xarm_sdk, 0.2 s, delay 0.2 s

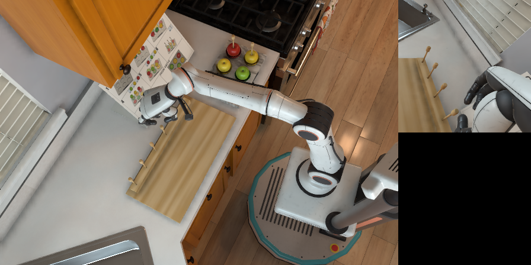R 699 58 154, 0 0 -100, 87 49 0, 12, tips 24 43 155, 25 91 157, 9 62 105, -14 57 94, -30 56 84. Base. Camera 274 475 1460, 19 -30 -93, -93 -35 -8
arm.set_servo_cartesian([698.6, 57.7, 153.7, -179.8, -0.1, 119.3])
arm.set_gripper_position(78)
arm.move_thumb(24.0, 42.6, 155.0)
arm.move_index(24.5, 91.0, 156.7)
arm.move_middle(8.8, 61.8, 105.2)
arm.move_ring(-13.7, 56.6, 93.7)
arm.move_little(-30.5, 55.7, 84.3)
base.move(0.0, 0.0, 0.0)

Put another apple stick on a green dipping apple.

arm.set_servo_cartesian([702.0, 65.4, 134.6, -180.4, -0.2, 119.3])
arm.set_gripper_position(79)
arm.move_index(24.6, 90.9, 156.8)
arm.move_middle(8.8, 61.9, 105.4)
arm.move_ring(-13.7, 56.6, 93.9)
arm.move_little(-30.4, 55.9, 84.4)
